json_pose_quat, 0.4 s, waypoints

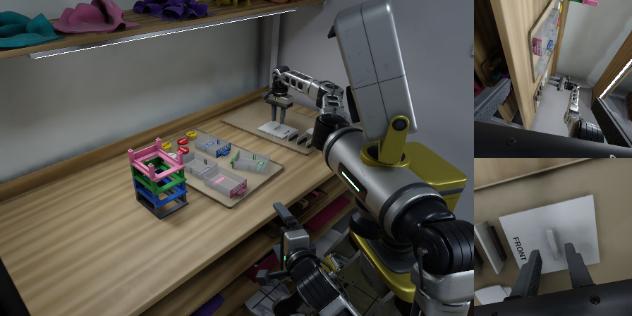R -11 -766 58, 0 0 -100, 57 -82 0, 32. L 266 -27 146, 0 -99 -17, 0 -17 99, 110. Base. Camera 524 554 738, -22 -82 -53, -97 25 1
{"right": {"position": [-0.011, -0.766, 0.058], "rotation": [0.000, -0.954, -0.299, 0.001], "gripper": 0.032}, "left": {"position": [0.266, -0.027, 0.146], "rotation": [0.644, 0.765, -0.001, 0.000], "gripper": 0.110}, "base": [0.000, 0.000, 0.000]}

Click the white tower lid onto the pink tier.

{"right": {"position": [-0.010, -0.766, 0.026], "rotation": [-0.002, -0.954, -0.299, -0.002]}}
